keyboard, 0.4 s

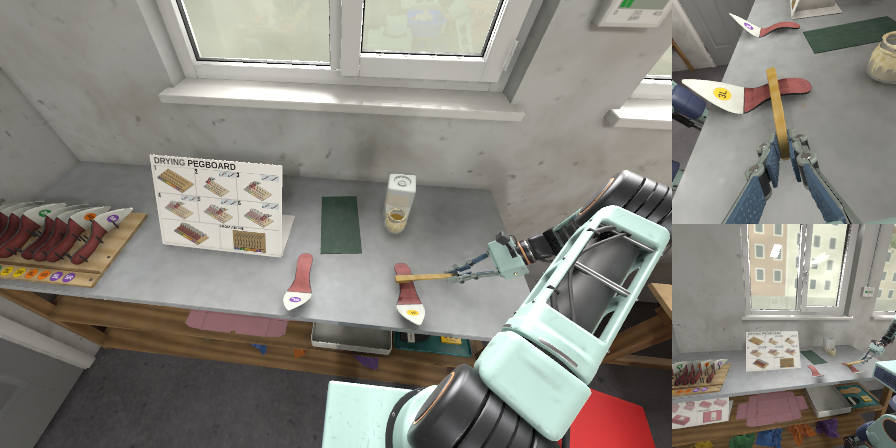R 349 718 424, -77 64 2, -5 -8 100, 13. Base. Head 6 49. Camera 762, 0 75 66, 100 0 0

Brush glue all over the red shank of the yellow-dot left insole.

> d27 f2 w1 x4
